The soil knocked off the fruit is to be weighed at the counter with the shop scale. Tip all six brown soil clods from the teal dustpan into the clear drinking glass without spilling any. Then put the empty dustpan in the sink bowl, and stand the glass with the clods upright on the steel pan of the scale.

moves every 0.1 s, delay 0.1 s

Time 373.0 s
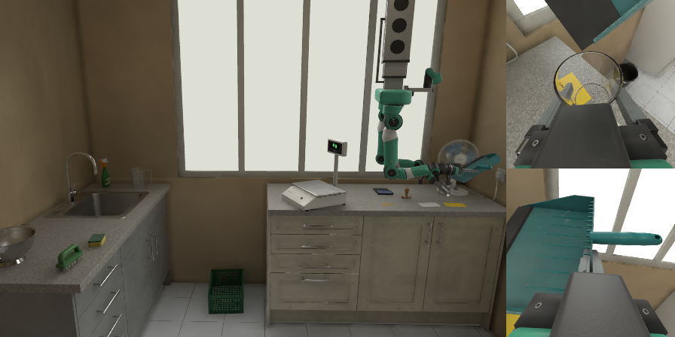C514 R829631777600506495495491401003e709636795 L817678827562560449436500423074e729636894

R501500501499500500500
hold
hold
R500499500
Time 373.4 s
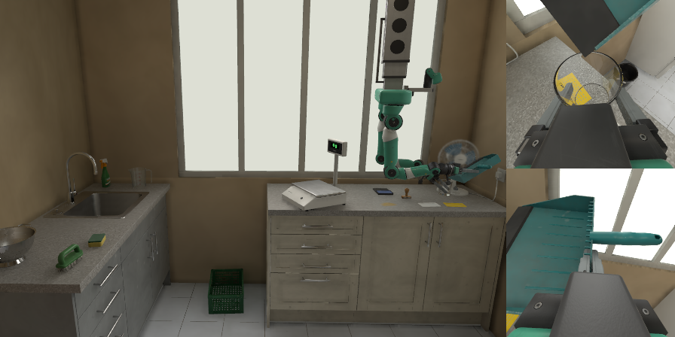C514 R829632777600506494495490401003e709636795 L817678827562560449436500423074e729636894

hold
R500499500
R500498501500500500500 L501500500
R501498502498500500500
R502496504496500501500 L501500500
R502495506494500502500
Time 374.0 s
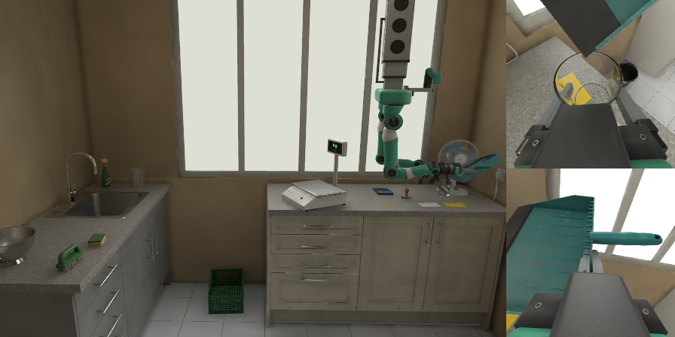C514 R829631778600507494495488401003e709636796 L817678827562560449436500423074e730636894

R503494508492500503500 L501501500
R503494509490500503500
R503493510489501503500 L500501500
R503493511489501503500 L500501500
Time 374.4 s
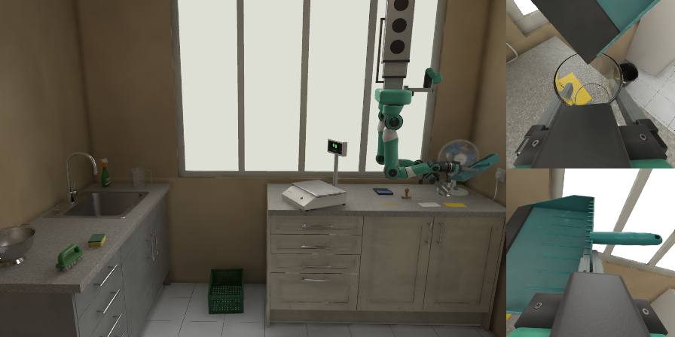C514 R830630780599510493496477403003e710636796 L817679827562560449436500423074e730636893

R503492512490501502500
R503492512491500502500 L500501500
R502492511492500501500 L501501500
R501491510493500501500
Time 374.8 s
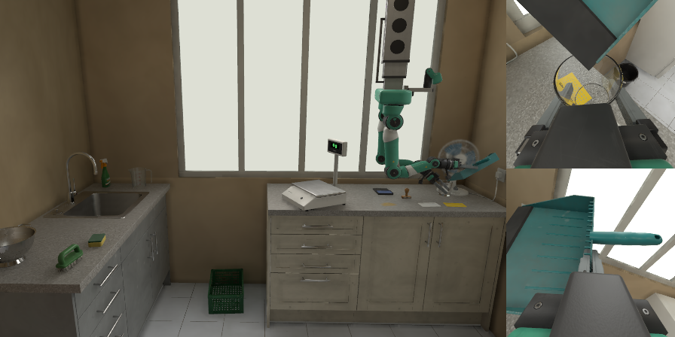C514 R831628784599512491496465407003e711636796 L817679827562560449436500423074e730636893

R501490510493500500500 L500501500
R501489510493500500500 L500501500
R501489510493500500500
R501490510493500500500
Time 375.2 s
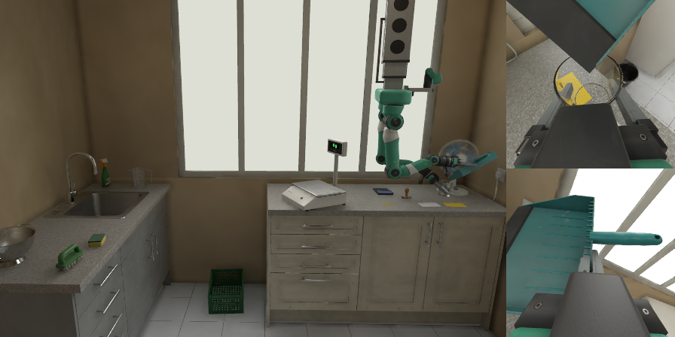C514 R831624788599513490496456410003e712636796 L817680827562560449436500423074e730636893

R501491510493500500500 L500500500
R501490511493500500500
R501490511494500500500 L500501500
R501491511494500500500
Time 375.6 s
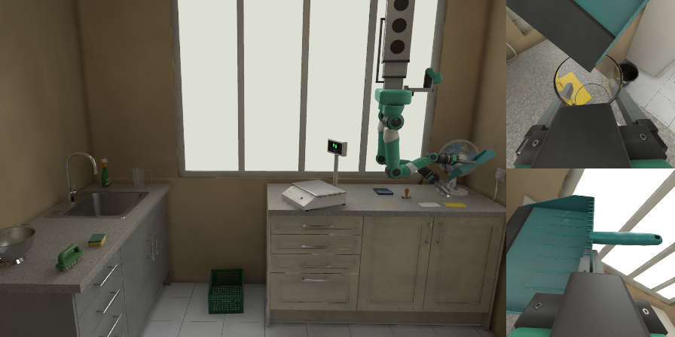C514 R831621791599512488496448415003e714636797 L817680827562560449436500423074e730636893

R501492511493500500500
R501492512493500500500
R501491512493500500500 L500500500
R501492512493500500500 L500501500
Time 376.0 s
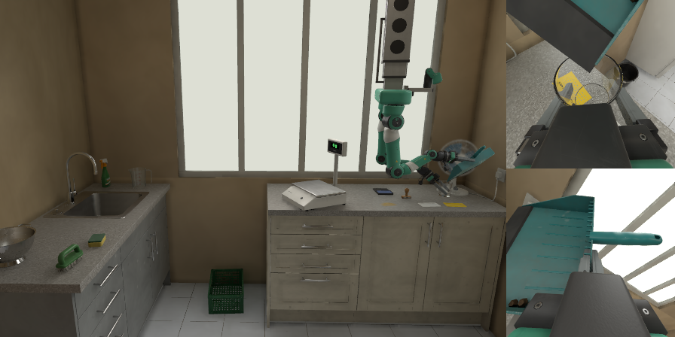C514 R831619795598512487497441419003e715635798 L817680827562560449436500423074e730636893

R501492512493500500500
R501493512493500500500
R501493513493500499500 L501500500
R501493513493500500500 L501501500
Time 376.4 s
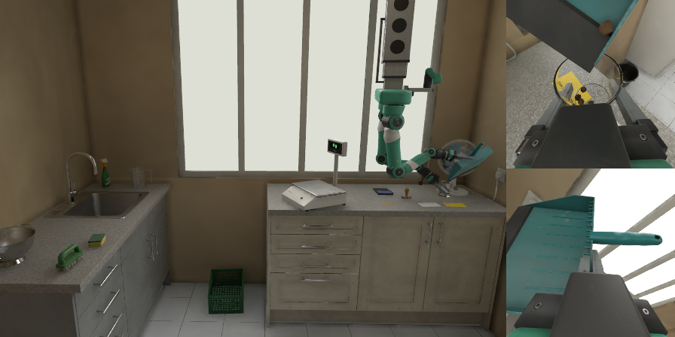C514 R831616799598511486497434425003e717635799 L817681827562560449436500423074e730636893

R501494512494500500500
R501495510495499500500
R501497507496500500500
R501497505
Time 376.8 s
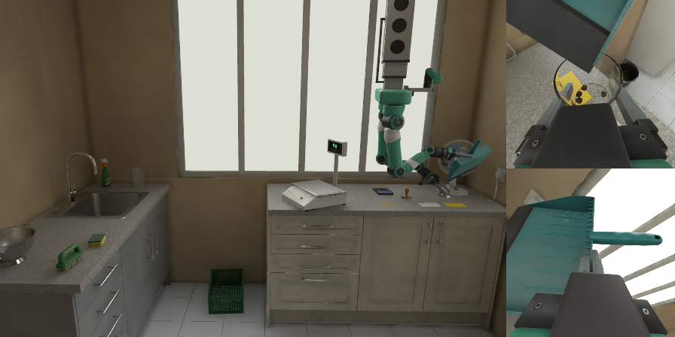C514 R832615803598511485497428430003e718635800 L817681827562560449436500423074e730636893

hold
hold
R500499501
R500499500500500499500
hold
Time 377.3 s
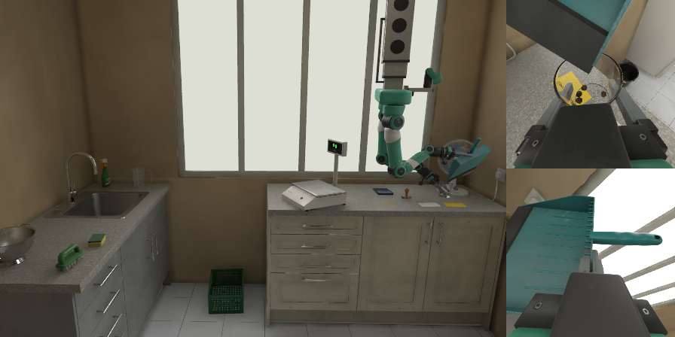C514 R832614804598511484497427432003e718635800 L817681827562560449436500423074e730636893

R500500500
hold
hold
R500500496502500500500 L500501500
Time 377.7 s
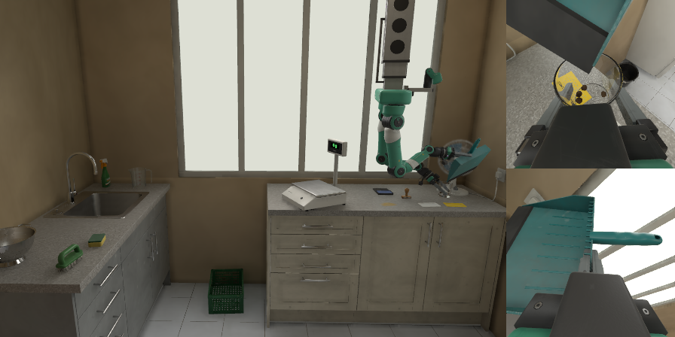C514 R832614804598510484497427432003e718635800 L817681827562560449436500423074e730636893

R500500492505500500500 L500503501
R500500488510500499500 L500506502500500499500
R499501488514500499500 L501507505500499499500
R499501492518500498500 L503507511500497500500
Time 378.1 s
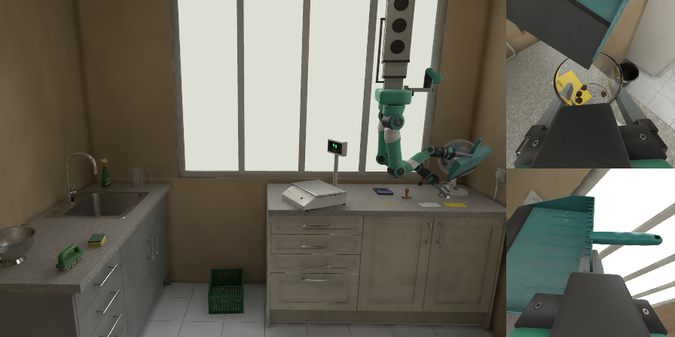C514 R832615801598511486497433425003e718635799 L817683827562560449436501423074e730636893

R499502497521501499500 L504506518500495500500
R497507499522503500500 L506501525500492500500
R494513497521505502500 L506497530500491500500
R488524486519507505500 L507492533500490500500
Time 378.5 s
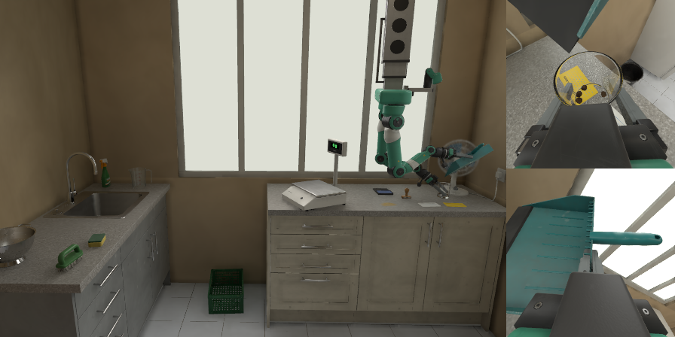C514 R831617800598515486495453412003e717635799 L819684835566560454442500418074e727636895

R484533475518509508500 L507489535500489500500
R480541465517510509500 L508487535500489500500
R477545460516510510500 L508486536500489500500
R475548460516510510500 L508485536500489499500
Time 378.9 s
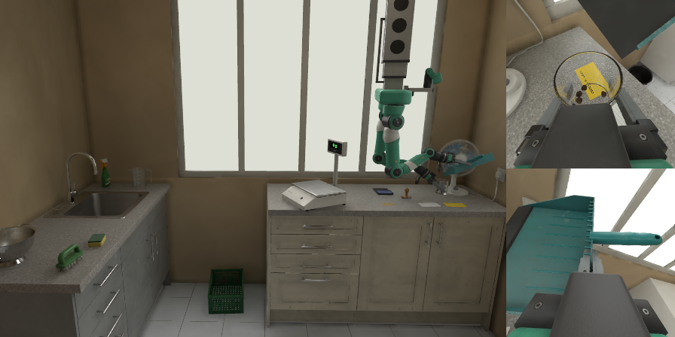C514 R825629790594528481489471405003e711636797 L821680846570560462452500412074e723636896

R473549461516510511500 L508485536500488500500
R472550463516510511500 L508485536500488500500
R472550465516509510500 L508485536500489500500
R474547469515508509500 L507486533500490500500
